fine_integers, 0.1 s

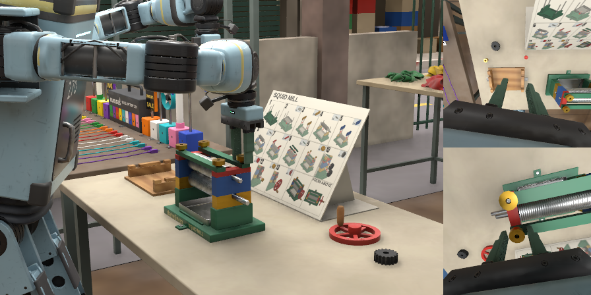R 480 -66 182, 1 0 -100, -50 86 -1, 39. L 400 361 319, 0 0 -100, 26 -96 0, 38. Base. Camera 421 -1522 544, 1 97 -23, 100 -1 -2
47950,-6611,18180,-8137,30234,-64,3885,40023,36079,31866,31094,4183,-50,3795,0,0,0

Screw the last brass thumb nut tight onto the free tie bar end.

47950,-6615,18180,-12138,28856,-42,3885,40005,36079,31890,31094,4184,-48,3795,2,-4,0
